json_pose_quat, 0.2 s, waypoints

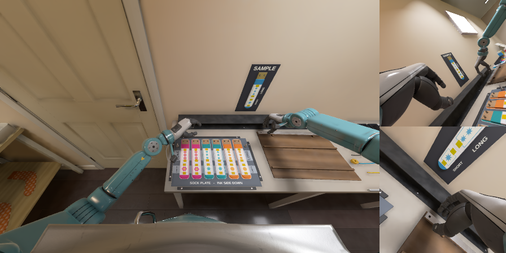R 562 -441 69, 0 0 -100, 100 -3 0, 29, tips 15 25 124, 24 69 125, 6 69 125. L 485 -33 164, 40 -65 -64, -53 41 -74, 17, tips 15 -24 125, 15 -69 126, 6 -43 74. Base. Head 0 50. Camera 111 0 628, 64 0 -77, 0 -100 0
{"right": {"position": [0.562, -0.441, 0.069], "rotation": [0.002, -0.717, -0.697, 0.002], "gripper": 0.029, "thumb": [0.015, 0.025, 0.124], "index": [0.024, 0.069, 0.125], "middle": [0.006, 0.069, 0.125]}, "left": {"position": [0.485, -0.033, 0.164], "rotation": [0.066, -0.350, 0.837, -0.416], "gripper": 0.017, "thumb": [0.015, -0.024, 0.125], "index": [0.015, -0.069, 0.126], "middle": [0.006, -0.043, 0.074]}, "base": [0.000, 0.000, 0.000], "head": [0.001, 0.872]}

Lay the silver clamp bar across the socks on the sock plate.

{"right": {"position": [0.563, -0.441, 0.070], "thumb": [0.015, 0.024, 0.125]}, "left": {"position": [0.513, -0.054, 0.210], "rotation": [0.082, -0.379, 0.776, -0.497], "gripper": 0.016, "thumb": [0.015, -0.025, 0.124], "middle": [0.006, -0.044, 0.074]}, "head": [0.000, 0.871]}
